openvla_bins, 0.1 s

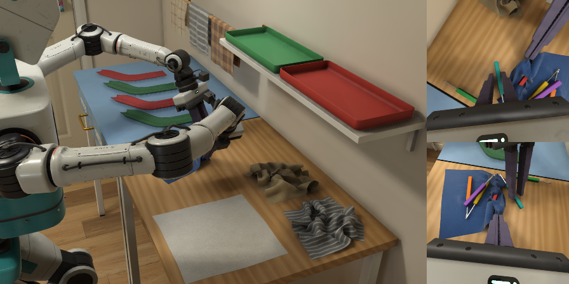R -19 32 1431, -24 42 87, 92 -19 34, 2. L -15 -14 1527, 36 90 26, -52 42 -74, 21. Base. Camera 1554, 0 -87 -50

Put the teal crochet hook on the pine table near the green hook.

128 128 128 128 128 128 0 128 130 129 129 128 127 41 128 128 128
